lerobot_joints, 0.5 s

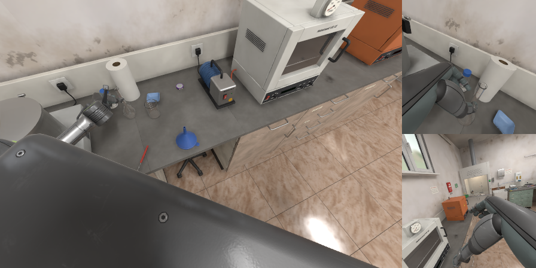R joints 35 78 135 42 -87 110, 614 -431 603, 72 33 -61, 59 -76 29, 114, tips 18 -13 147, 25 124 148, 5 125 149, -15 125 145, -33 123 122. L joints -12 48 114 -6 -66 131, 523 640 148, 76 0 -65, 0 -100 0, 19, tips 18 -29 148, 18 -81 149, 7 -52 88, -12 -48 79, -25 -46 71. Torso joints 917. Camera 119 25 752, 50 19 -85, 36 -93 0
{"right_j1.pos": 35.0, "right_j2.pos": 78.1, "right_j3.pos": 134.7, "right_j4.pos": 42.4, "right_j5.pos": -86.6, "right_j6.pos": 109.8, "right_grip.pos": 100, "right_thumb_x.pos": 17.8, "right_thumb_y.pos": -12.6, "right_thumb_z.pos": 147.0, "right_index_x.pos": 25.1, "right_index_y.pos": 124.1, "right_index_z.pos": 148.4, "right_middle_x.pos": 4.7, "right_middle_y.pos": 124.6, "right_middle_z.pos": 149.1, "right_ring_x.pos": -14.9, "right_ring_y.pos": 125.1, "right_ring_z.pos": 144.7, "right_little_x.pos": -33.4, "right_little_y.pos": 122.9, "right_little_z.pos": 122.4, "left_j1.pos": -12.0, "left_j2.pos": 47.9, "left_j3.pos": 114.0, "left_j4.pos": -5.9, "left_j5.pos": -66.4, "left_j6.pos": 131.2, "left_grip.pos": 17, "left_thumb_x.pos": 18.0, "left_thumb_y.pos": -29.4, "left_thumb_z.pos": 148.2, "left_index_x.pos": 18.1, "left_index_y.pos": -81.2, "left_index_z.pos": 149.0, "left_middle_x.pos": 7.1, "left_middle_y.pos": -51.7, "left_middle_z.pos": 88.1, "left_ring_x.pos": -11.5, "left_ring_y.pos": -48.0, "left_ring_z.pos": 78.7, "left_little_x.pos": -25.2, "left_little_y.pos": -46.4, "left_little_z.pos": 71.1, "t1.pos": 917.1}

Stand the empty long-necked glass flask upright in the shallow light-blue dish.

{"right_j1.pos": 35.0, "right_j2.pos": 78.2, "right_j3.pos": 134.8, "right_j4.pos": 42.5, "right_j5.pos": -86.5, "right_j6.pos": 109.9, "right_grip.pos": 100, "right_thumb_x.pos": 17.7, "right_thumb_y.pos": -12.6, "right_thumb_z.pos": 147.0, "right_index_x.pos": 25.1, "right_index_y.pos": 124.1, "right_index_z.pos": 148.4, "right_middle_x.pos": 4.7, "right_middle_y.pos": 124.6, "right_middle_z.pos": 149.1, "right_ring_x.pos": -14.9, "right_ring_y.pos": 125.1, "right_ring_z.pos": 144.7, "right_little_x.pos": -33.4, "right_little_y.pos": 122.9, "right_little_z.pos": 122.4, "left_j1.pos": -9.5, "left_j2.pos": 44.9, "left_j3.pos": 110.2, "left_j4.pos": -7.4, "left_j5.pos": -64.7, "left_j6.pos": 129.0, "left_grip.pos": 19, "left_thumb_x.pos": 18.1, "left_thumb_y.pos": -28.5, "left_thumb_z.pos": 148.4, "left_index_x.pos": 17.4, "left_index_y.pos": -83.2, "left_index_z.pos": 149.2, "left_middle_x.pos": 7.6, "left_middle_y.pos": -51.8, "left_middle_z.pos": 88.8, "left_ring_x.pos": -11.6, "left_ring_y.pos": -48.2, "left_ring_z.pos": 79.2, "left_little_x.pos": -25.0, "left_little_y.pos": -46.4, "left_little_z.pos": 71.5, "t1.pos": 917.1}
